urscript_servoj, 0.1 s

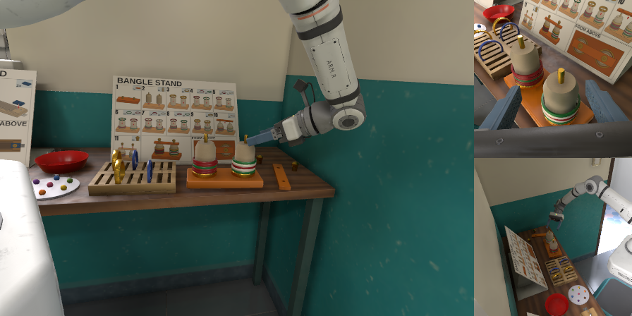R joints 2 61 73 56 86 38, 649 161 145, -31 84 -44, 93 37 5, 77. Torso joints 489. Base. Camera 164 -290 302, 64 70 -32, 75 -66 7
servoj([0.0409, 1.0732, 1.2805, 0.9843, 1.5068, 0.6619])
rq_move(76)
set_torso([0.489])
set_base([0.000, 0.000, 0.0000])

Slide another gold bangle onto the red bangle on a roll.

servoj([0.0007, 0.9404, 1.3983, 0.8884, 1.4029, 0.6327])
set_base([0.000, 0.000, -0.0001])
